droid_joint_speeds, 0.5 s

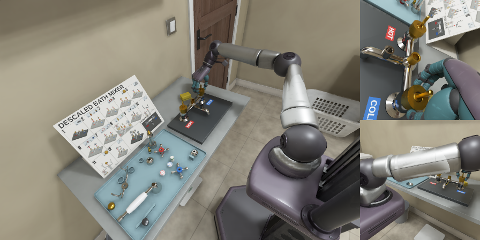R joints 61 75 80 59 -36 81 -80, 594 -201 926, 1 0 -100, 27 96 0, 38, tips 15 20 124, 24 74 125, 6 73 125, -10 40 66, -22 39 59. Torso joints 631. Base. Camera 121 470 1504, 50 -50 -71, -76 -64 -9

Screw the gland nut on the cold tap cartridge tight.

[0.00, -0.01, 0.00, 0.00, 0.00, 0.01, -0.02, 0.80, 0.005, 0.049, -0.014, -0.004, -0.021, -0.006, 0.000, -0.024, -0.009, 0.000, 0.000, -0.006, 0.002, 0.000, -0.003, 0.000, 0.000, 0.000, 0.000]
